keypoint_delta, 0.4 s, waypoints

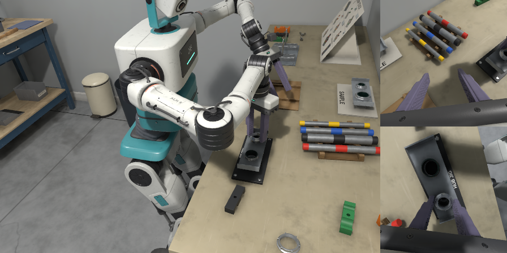R 165 663 843, 0 100 0, -65 0 76, 45. L 287 606 1025, 38 80 -46, -77 0 -63, 70. Base. Camera 1584, -6 58 81, 100 10 0

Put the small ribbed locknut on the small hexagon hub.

R500507500493499508506499493 B500500500
